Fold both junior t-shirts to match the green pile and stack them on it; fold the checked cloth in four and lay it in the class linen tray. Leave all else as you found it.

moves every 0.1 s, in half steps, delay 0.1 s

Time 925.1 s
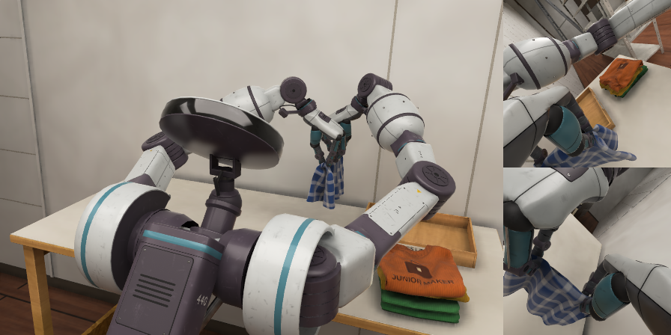C517 R579599637509598519408500540000t521544654i530565655m506564655e612593521 L566599602509598519408501539001t519459653i526437655m505437654e438594599

B508465500
B508466499
B507466499
B507467500
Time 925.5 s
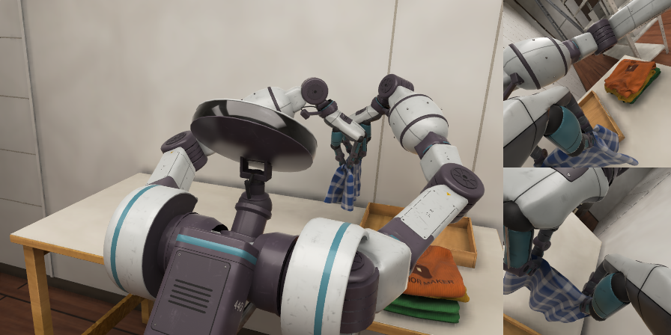C517 R594599633509598519408500540000t521544654i530565655m506564655e628593517 L581599599509598519408501539001t519459653i526437655m505437654e453594596

B507469500
B506471499
B506472499
B506473500
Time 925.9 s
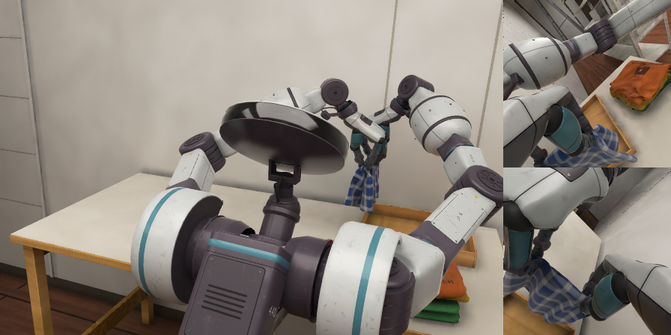C517 R608599630509598519408500540000t521544654i530565655m506564655e641593513 L595599595509598519408501540001t519459653i526437655m505437654e467594593

B505475500
B505477500
B505478500
B505480500
